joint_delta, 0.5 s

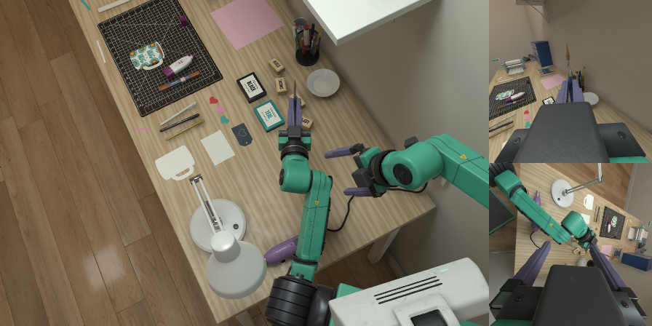R joints 149 8 -126 94 -15 42 86, 369 178 423, 15 55 -82, 56 64 53, 80. L joints 5 -1 6 110 -18 -32 16, 596 343 275, 96 27 -12, 27 -96 0, 8. Torso joints 781. Camera -66 151 1423, 36 21 -91, 31 -95 -10

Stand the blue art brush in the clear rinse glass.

L481458528425468600504492
